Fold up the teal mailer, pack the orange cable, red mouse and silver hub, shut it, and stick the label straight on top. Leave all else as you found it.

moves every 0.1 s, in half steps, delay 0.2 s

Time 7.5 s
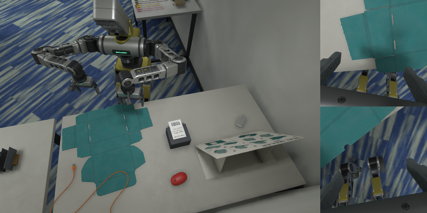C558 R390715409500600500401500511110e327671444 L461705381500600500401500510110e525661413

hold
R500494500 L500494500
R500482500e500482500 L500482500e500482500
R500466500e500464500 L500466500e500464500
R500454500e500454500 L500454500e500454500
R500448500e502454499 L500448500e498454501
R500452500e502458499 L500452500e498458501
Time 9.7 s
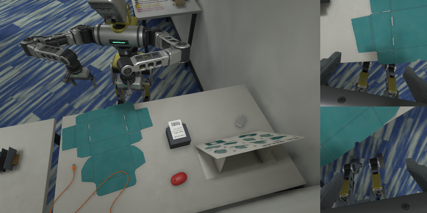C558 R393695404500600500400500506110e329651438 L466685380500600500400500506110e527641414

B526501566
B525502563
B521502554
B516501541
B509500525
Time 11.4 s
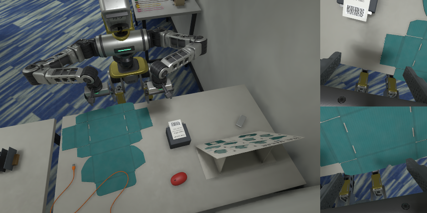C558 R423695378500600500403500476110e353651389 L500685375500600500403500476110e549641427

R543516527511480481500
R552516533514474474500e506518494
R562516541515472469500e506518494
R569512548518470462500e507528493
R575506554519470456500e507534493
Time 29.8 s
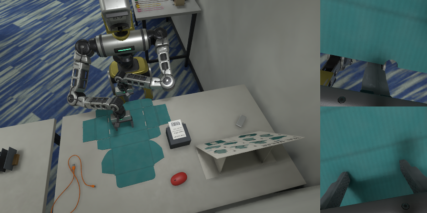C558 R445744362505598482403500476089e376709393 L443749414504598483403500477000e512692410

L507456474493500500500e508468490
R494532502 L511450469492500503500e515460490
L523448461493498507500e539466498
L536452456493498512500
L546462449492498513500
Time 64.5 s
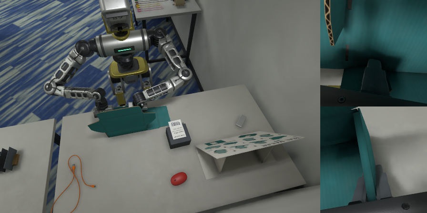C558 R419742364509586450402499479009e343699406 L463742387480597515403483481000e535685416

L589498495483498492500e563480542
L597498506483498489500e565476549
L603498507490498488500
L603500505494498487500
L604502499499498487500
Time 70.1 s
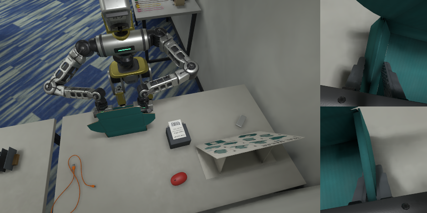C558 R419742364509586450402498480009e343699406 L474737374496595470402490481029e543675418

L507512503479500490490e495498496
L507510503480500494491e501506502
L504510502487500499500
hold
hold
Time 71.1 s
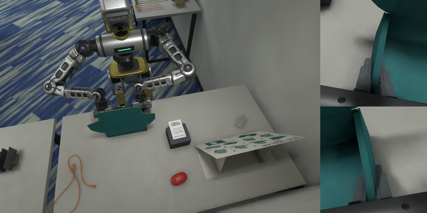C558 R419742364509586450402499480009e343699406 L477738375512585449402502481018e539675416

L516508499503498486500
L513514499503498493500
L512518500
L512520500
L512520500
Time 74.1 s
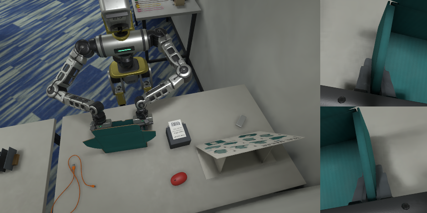C558 R420741338508585448401500484009e350698399 L479741347508586449401500485009e534675412

R503500467502502499517 L504498462499502498516
R501494483 L501492480
R500480496500500500510 L500482496498500501503
R497450502503500501500 L499452503501498502500
R496422505506500501500 L504422507504498500500
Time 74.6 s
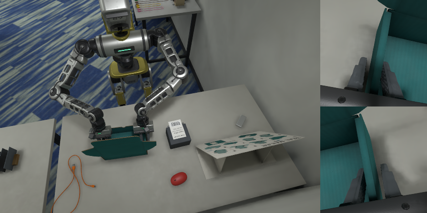C558 R421740329507586449401500486028e356697395 L480740337507586449401500487029e529675410

R487420499504496500500 L513416516507500500500
R475440487502492499500 L524430525507500500500
R460468471497488499500e489486502 L540450536507498500500e543466522
R446492457492484498503e461484521 L552468547508496502500e554472532
R436514449488480496500e452484529 L565482556508494502500e563484542
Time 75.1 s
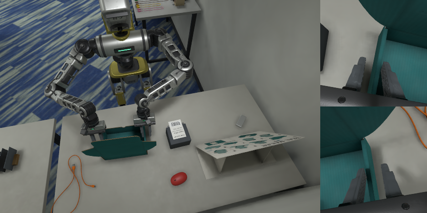C558 R417722328510587451402501482028e354691393 L483721341507588453401500486028e534666412

R430520443485478495500 L574490562508494502500e570488553
R429526441485478495500 L575492564508494502500
R433522444486480497500 L575494564507496500500
R458512465492486498500 L575492564507496500500
R485506488 L575492564508494502500
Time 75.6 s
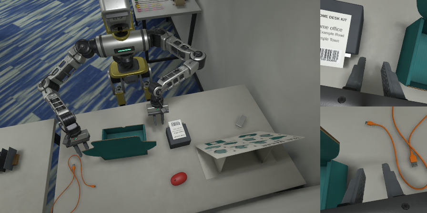C558 R399726313522580445407501464031e343688400 L502717358507591460402500482028e551661424

R500502500498500501500 L575492564508494502500
R501500502 L570494560507496500500
L543496537504498500500
L513500513503498501500
hold
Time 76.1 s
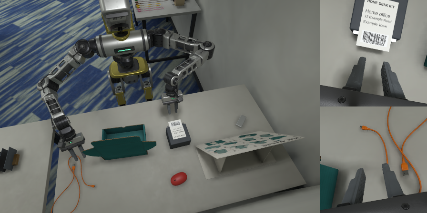C558 R396727310525579443408500460031e342688401 L521714374508594466403500478028e566661443

L499500498
B501500499
B509500493
B524500482
R500504496 B538499473
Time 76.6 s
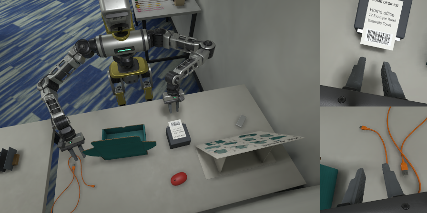C558 R396727310525579443408500460031e342688401 L521714375508594467403500477028e567661445

R498506494 B542499470
B535499474
B520500485
R500496504 L500498504
hold
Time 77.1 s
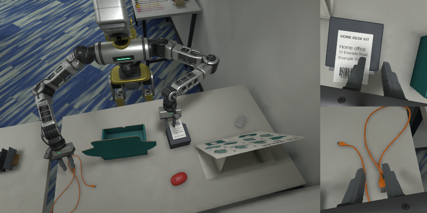C558 R384728297519579442405500469031e339688393 L514715349505594466401500487028e566661417

hold
hold
hold
hold
R502502496
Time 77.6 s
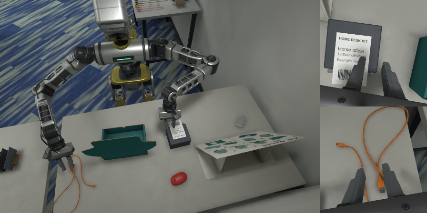C558 R384727297519579441405500469031e339688393 L514714349505594466401500487028e567661415

R514514474500502500500
R525526450
R533534441500502500500
R533534441497504499500
R533532441497504499500
R530534440498504501495
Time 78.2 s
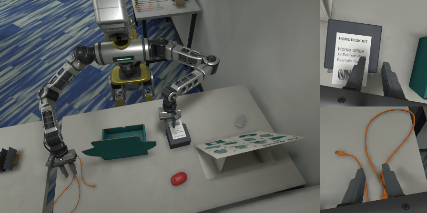C558 R388732288519579441405500470031e347692386 L515715349505594466401500487028e567661415

R529534445
R524534456499502498500
R513526475
R503518491
hold
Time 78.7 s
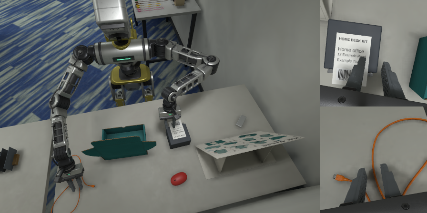C558 R396741274517578440404500473026e365694376 L515714349505594466401500487028e567661415

hold
hold
R498502501500500500474
hold
hold
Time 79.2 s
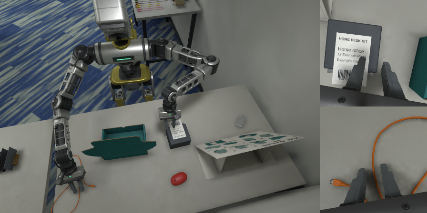C558 R397744273517578439404501473026e367695375 L515714349505594466401500487028e567661415

R503500501
hold
hold
hold
R500482500498498501500
R500458500497494499500
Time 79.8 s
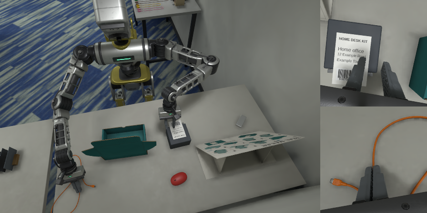C558 R397744273517578439404501473001e367695375 L515714349505594466401500487028e567661415

R499422498495488496500
R499396498494484494500
R500382500493482493500e468458499
R500378500493480493500
R498376504491480494500
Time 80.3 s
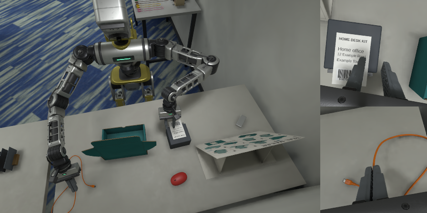C558 R396729273524575438406501466001e362690375 L514714349505594466401500487028e567661415

R497376509491480494500
R492376517494480494500
R486376523493480493500
R481378534491480494500
R478378543491480494500
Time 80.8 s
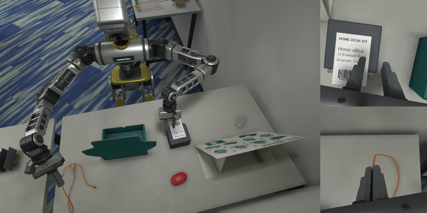C558 R396695275539569439414504449001e357679375 L515714349505594466401500487028e567661415

R477376553493480493500e471454514
R473376561493480493500
R470376572494480494500
R470378582494480494500
R473376594491480494500
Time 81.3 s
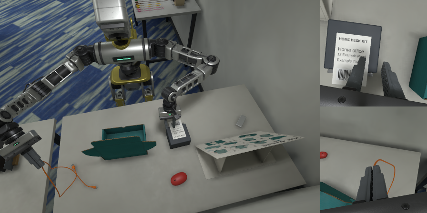C558 R389661287555561443426504433001e349667378 L515714349505594466401500487028e567661415

R478376602491480494500
R491376611493480493500
R506378615493480493500e489446517
R530382609494480494500
R555388600494482494500
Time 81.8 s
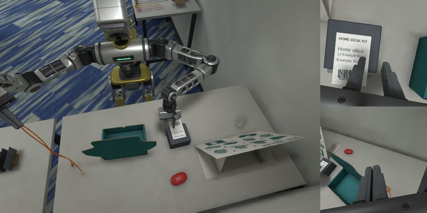C558 R383627313568554450440503420001e343656383 L514714349505594466401500487028e567661415

R584404579494484494500
R602426558495488496500
R610454538498492497500
R615474523499496498500
R612488511e542484480
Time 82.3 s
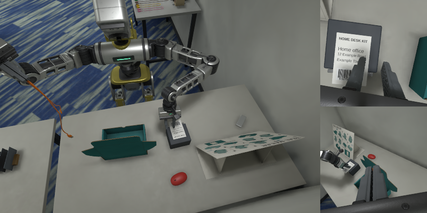C558 R400600338577548458452500412001e350642382 L515714349505594466401500487028e567661415

R605496504
R594500498
R584500493
R574500493
R565500494
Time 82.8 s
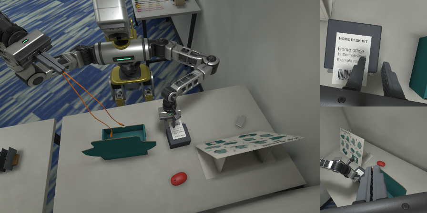C558 R429597341578547459454500411001e362637376 L514714349505594466401500487028e566661415

R553500494
R543500493
R533500493
R526500495
R515500497
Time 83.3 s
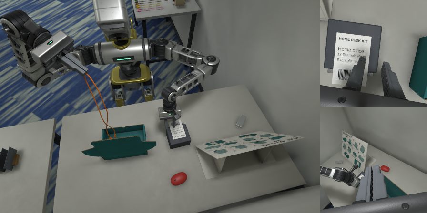C558 R445597339578547459454500411001e372635373 L515714349505594466401500487028e567661415

R507498500
hold
R500500500
hold
hold
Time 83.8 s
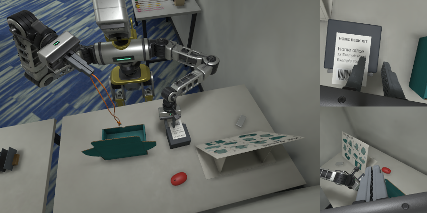C558 R449596339578547459454500411001e374634373 L514714349505594466401500487028e567661415

hold
hold
hold
hold
hold
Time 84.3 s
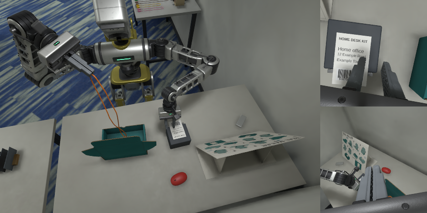C558 R449597339578547459454500411001e374634373 L515714349505594466401500487028e567661415

hold
hold
hold
hold
hold
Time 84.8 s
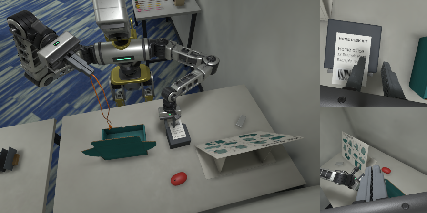C558 R449597339578547459454500411001e374634373 L515714349505594466401500487028e567661415

hold
hold
hold
hold
hold
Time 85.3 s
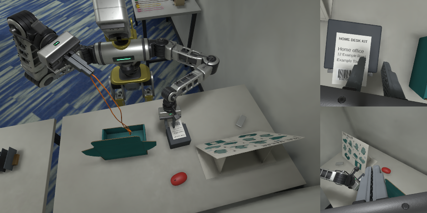C558 R449597339578547459454500411001e374634373 L515714349505594466401500487028e567661415

hold
hold
hold
hold
hold
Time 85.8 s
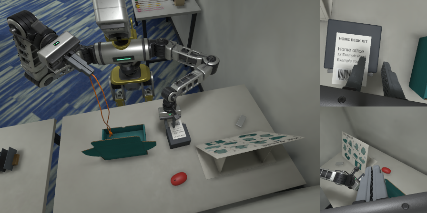C558 R449597339578547459454500411001e374634373 L515714349505594466401500487028e567661415

hold
hold
hold
hold
hold
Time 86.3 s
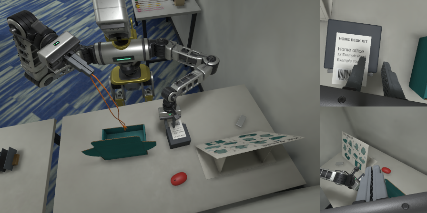C558 R449597339578547459454500411001e374634373 L515714349505594466401500487028e567661415

hold
hold
hold
hold
hold
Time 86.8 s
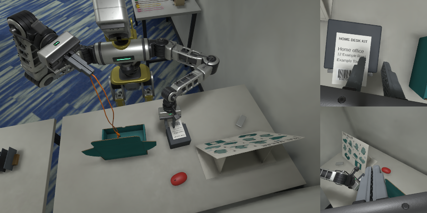C558 R449597339578547459454500411001e374634373 L515714349505594466401500487028e567661415

hold
hold
hold
hold
hold
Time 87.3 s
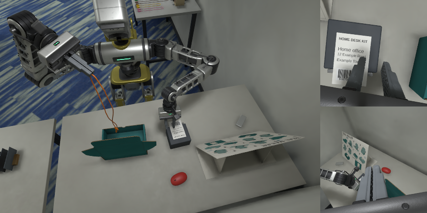C558 R449597339578547459454500411001e374634373 L515714349505594466401500487028e567661415

hold
hold
hold
hold
hold
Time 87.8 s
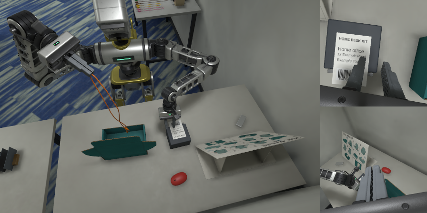C558 R449597339578547459454500411001e374634373 L515714349505594466401500487028e567661415

hold
hold
hold
hold
hold
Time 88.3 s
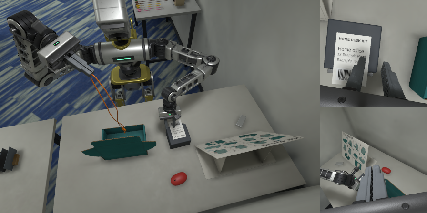C558 R449597339578547459454500411001e374634373 L515714349505594466401500487028e567661415

hold
hold
hold
hold
hold
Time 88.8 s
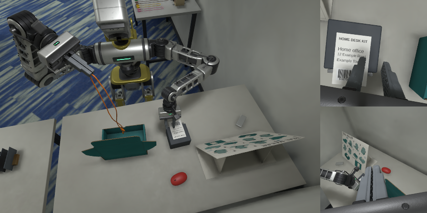C558 R449597339578547459454500411001e374634373 L515714349505594466401500487028e567661415

hold
hold
hold
hold
hold
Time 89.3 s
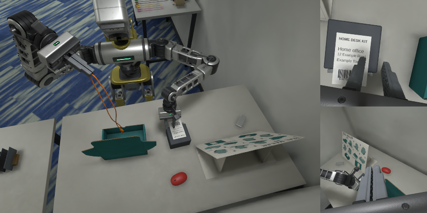C558 R449597339578547459454500411001e374634373 L515714349505594466401500487028e567661415

hold
hold
hold
hold
hold
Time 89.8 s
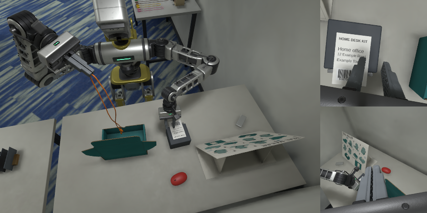C558 R449597339578547459454500411001e374634373 L515714349505594466401500487028e567661415

hold
hold
hold
hold
R494542494
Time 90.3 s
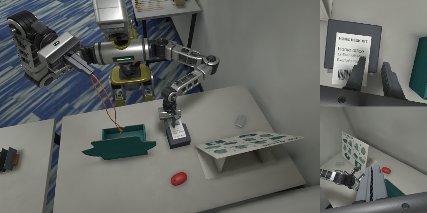C558 R449597339578547459454500411001e374634373 L515714349505594466401500487028e567661415

R489586490e455568489
R486606485e447582492
R487604487e453578497
R487600487e459572503
R483598480502502503500e462566508
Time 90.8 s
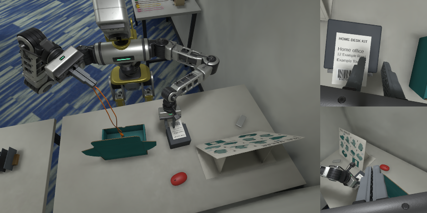C558 R447611337578547459454500411001e367646371 L514714349505594466401500487028e567661415

R474592467504508507500e467550512
R465586461507514510500
R455582474508516512500
R448578498509518513500
R455578522509518513500
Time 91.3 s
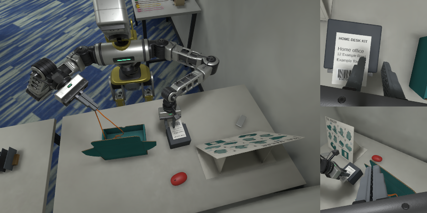C558 R441637330574551456449500414001e356662373 L515715349505594466401500487028e567662415

R468576540510518512500
R495576551510518512500
R519576555510518512500
R539576549512518511500
R550574537512518511500
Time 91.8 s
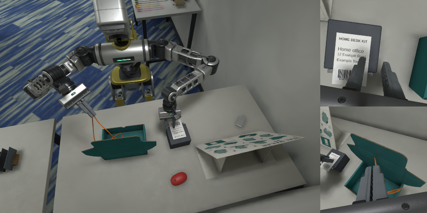C558 R432658336559563450435500424001e346669380 L514714349505594466401500487028e567662415

R561574525512518511500
R567574516511518510500
R569574510513518508500
R568574509513518508500
R566574503513518508500
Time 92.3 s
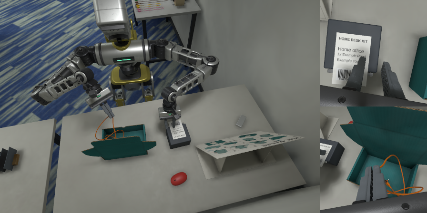C558 R446679345543573448423500436001e358671372 L515714349505594466401500487028e566662415

R565574494513516508500
R557574477513516508500
R545574463513518508500
R526574452513518506500
R507576445513518506500e524520504 L500500493500498500519
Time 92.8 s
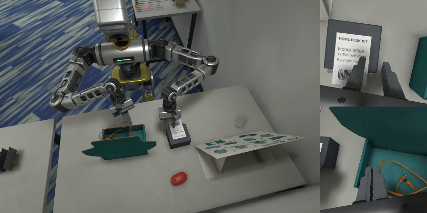C558 R464699344528583451413500450001e380677365 L515714349505594466401500487028e566662415

R483576444513516506500 L503504460494492499500
R463576450515516505500 L508510424486486497532
R447578465515516505500 L511512407483484496500
R438576481515516505500 L509510404483482496517
R431576497514516503500 L510514405483484496500
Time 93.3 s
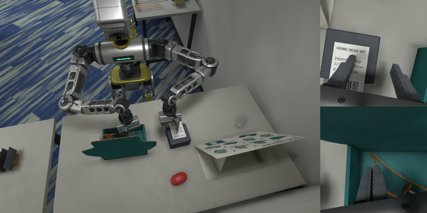C558 R464720331515590459406500465001e386684366 L515716341508592462402500481066e564662411

R432572506514514503500 L510520408482488495514e462510460
R452548507509508503500e478516510 L512528411481492496500e463514465
R477522505506504501529e484502505 L513532413481496496513e464522466
R494508502 L515540416481498493500e459530467
L514540422481500493500e463528472
